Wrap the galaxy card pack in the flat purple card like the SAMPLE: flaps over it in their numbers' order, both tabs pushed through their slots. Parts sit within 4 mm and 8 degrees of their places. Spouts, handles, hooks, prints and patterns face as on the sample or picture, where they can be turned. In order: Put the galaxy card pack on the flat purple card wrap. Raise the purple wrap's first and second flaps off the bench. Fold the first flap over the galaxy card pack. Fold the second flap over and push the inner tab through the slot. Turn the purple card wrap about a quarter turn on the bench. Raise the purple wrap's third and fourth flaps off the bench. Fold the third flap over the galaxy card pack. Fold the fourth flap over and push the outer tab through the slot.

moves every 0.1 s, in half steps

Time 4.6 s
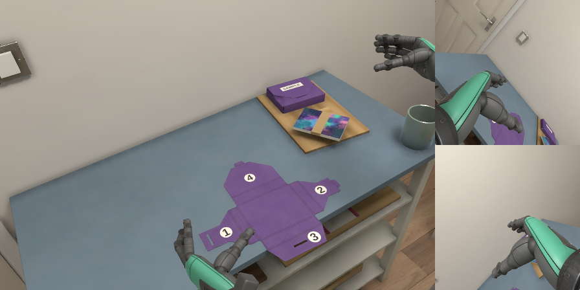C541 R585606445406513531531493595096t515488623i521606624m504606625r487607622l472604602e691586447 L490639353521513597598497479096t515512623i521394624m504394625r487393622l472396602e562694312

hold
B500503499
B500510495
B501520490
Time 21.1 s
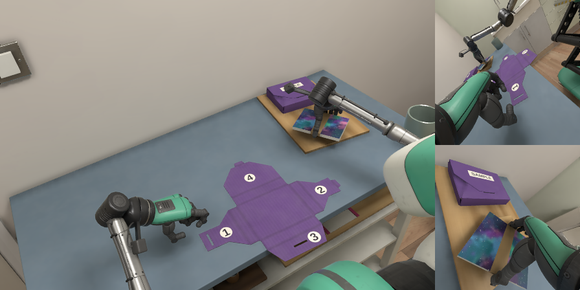C541 R571693493502600503549496587096t515478617i521608623m504610624r488609620l472602603e620658412 L470687389525596512413528459018t517476607i517430607m506456574r490460566l479461560e473671307

Ri500497501
Rt500504501
Rm500499500r500499500
R501502498
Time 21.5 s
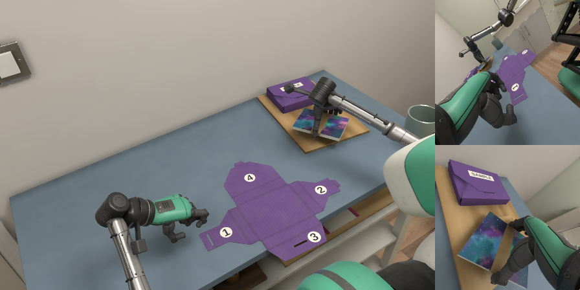C541 R571693493502600503548496587096t515480618i521609623m504608624r487610620l472602604e620658412 L470687389525596512413528459018t517476607i517430607m506456574r490460566l479461560e473671307

R501486498
R499468495497498501500
R487448478500492500500
R476444455500484500500e516494505
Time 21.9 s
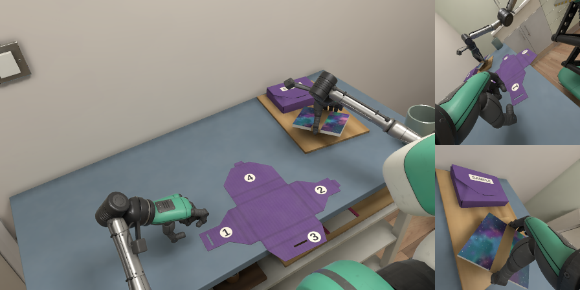C541 R570687491502600502546497589096t516480618i521608623m504608624r488609620l472602604e621657412 L470687389525596512413528459018t517476607i517430607m506456574r490460566l479461560e473671307

R460462430500476500500
R450486412498470499500
R446500403498466499500
R445500402497466501500
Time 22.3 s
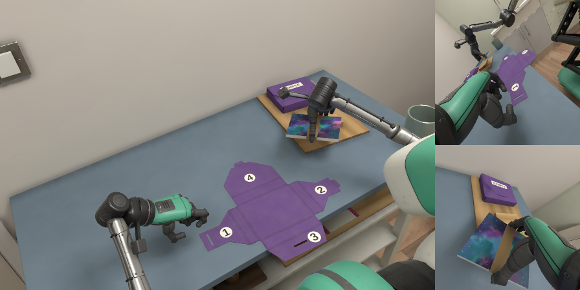C541 R560682474502600503527497596096t516480618i521608623m504608624r488609620l472602604e624661411 L470687389525596512413528459018t517476607i517430607m506456574r490460566l479461560e473670307

R445502402497466501500
R445502402500466500500e499520490
R445500402500466500500e493516491
R444500403498466499500t499504502i500498501r500501500e487514490
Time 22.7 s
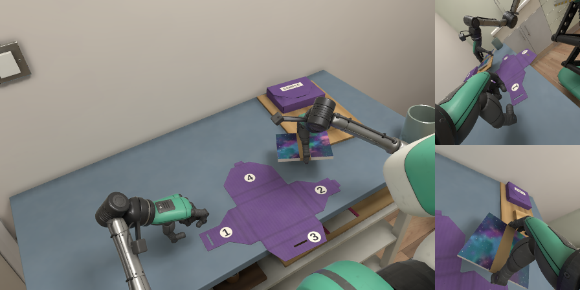C541 R546682451501600503499497600096t516480618i521608623m504608624r488609620l472602604e623667408 L470687389525596512413528459018t517476607i517430607m506456574r490460566l479461560e473671307

R444500403497466501500
R443502401497466501500
R445502402500466500500
R445502404500466500500
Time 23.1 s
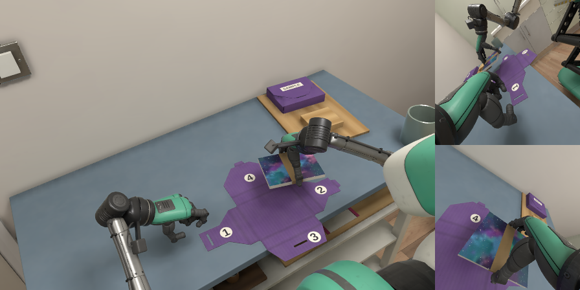C541 R535683433501600503477498597096t515480619i521610623m504609623r487610620l472602604e619669405 L470687389525596512413528459018t517476607i517430607m506456574r490460566l479461560e473671307

R449512414499466502500
R455526424497468501500e487512487
R470544445498480499500
R483556466500492500500
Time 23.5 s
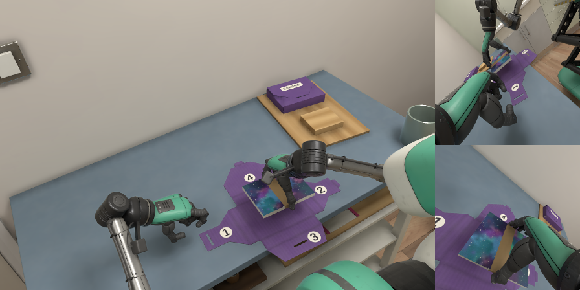C541 R526688417500600502457498590096t515480619i521610623m504609623r487610620l472602604e616672402 L470687389525596512413528459018t517476607i517430607m506456574r490460566l479461560e473670307

R491554483
R497544493
R500526500
hold
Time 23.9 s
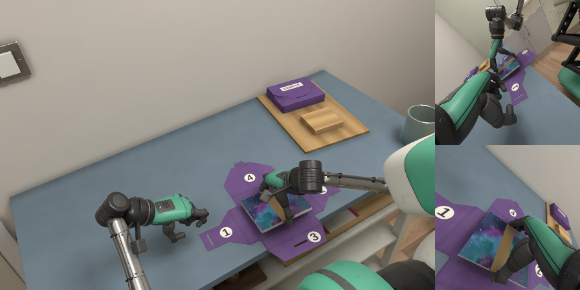C541 R525698415500600502456498590096t515480619i521610623m504609623r487610620l472602604e617676400 L470687389525596512413528459018t517476607i517430607m506456574r490460566l479461560e473671307

hold
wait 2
R500506500
R500514500
R501514498
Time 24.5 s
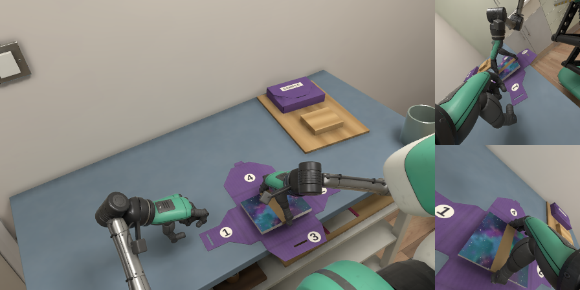C541 R525699415500600502456498590096t515480619i521610623m504609623r487610620l472602604e617676399 L470687389525596512413528459018t517476607i517430607m506456574r490460566l479461560e473670307

R500508500
R500506500
hold
hold
